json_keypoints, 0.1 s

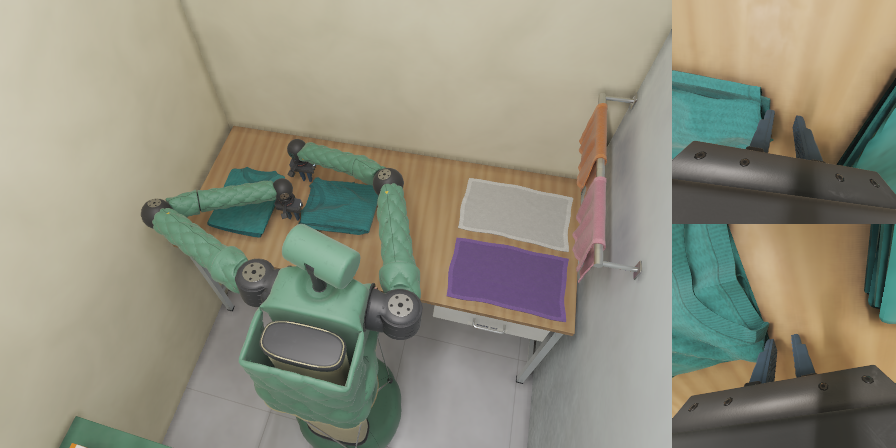R 789 352 852, 0 -7 -100, 0 100 -7, 22. L 569 346 853, 0 -7 -100, 1 100 -7, 28. Base. Camera -510 -339 2698, 49 22 -84, 27 -96 -10
{"right": {"points": [789.3, 360.3, 971.3, 789.4, 330.7, 853.2, 789.6, 372.6, 850.1]}, "left": {"points": [569.6, 354.3, 972.6, 569.5, 370.0, 851.2, 569.0, 322.6, 854.4]}, "base": [0.0, 0.0, 0.000]}

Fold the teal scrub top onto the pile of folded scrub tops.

{"right": {"points": [788.4, 354.3, 985.1, 788.4, 324.5, 866.1, 788.6, 375.7, 864.3]}, "left": {"points": [567.0, 349.3, 986.5, 567.4, 372.8, 865.6, 566.9, 317.3, 867.6]}}
